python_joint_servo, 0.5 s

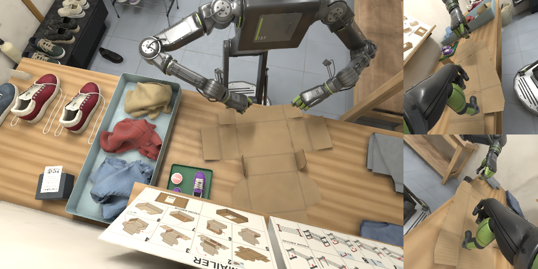R joints 60 70 -77 128 97 -46 -37, 325 -144 113, 2 12 -99, 10 99 12, 27, tips 16 18 107, 16 76 107, 6 44 74, -10 41 66, -21 39 60. L joints 14 51 -20 132 77 -74 -26, 326 146 113, 2 -10 -99, -26 96 -10, 27, tips 16 -18 106, 16 -77 107, 6 -43 75, -10 -40 66, -22 -39 60. Torso joints 432. Base. Camera 803 -332 1078, -34 1 -94, 6 100 -1
right.servo_j([1.042, 1.215, -1.342, 2.234, 1.694, -0.799, -0.650])
right.gripper.move(0.027)
right.move_thumb(0.016, 0.018, 0.107)
right.move_index(0.016, 0.076, 0.107)
right.move_middle(0.006, 0.044, 0.074)
right.move_ring(-0.010, 0.041, 0.066)
right.move_little(-0.021, 0.039, 0.060)
left.servo_j([0.241, 0.882, -0.356, 2.299, 1.350, -1.289, -0.456])
left.gripper.move(0.027)
left.move_thumb(0.016, -0.018, 0.106)
left.move_index(0.016, -0.077, 0.107)
left.move_middle(0.006, -0.043, 0.075)
left.move_ring(-0.010, -0.040, 0.066)
left.move_little(-0.022, -0.039, 0.060)
torso.move(0.432)
base.move(0.000, 0.000, 0.000)

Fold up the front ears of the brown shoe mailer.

right.servo_j([0.900, 1.327, -1.343, 2.055, 1.905, -0.758, -1.061])
right.move_thumb(0.016, 0.018, 0.106)
left.servo_j([0.068, 0.939, -0.299, 2.196, 1.414, -1.200, -0.714])
left.move_index(0.016, -0.076, 0.107)
left.move_little(-0.021, -0.039, 0.060)
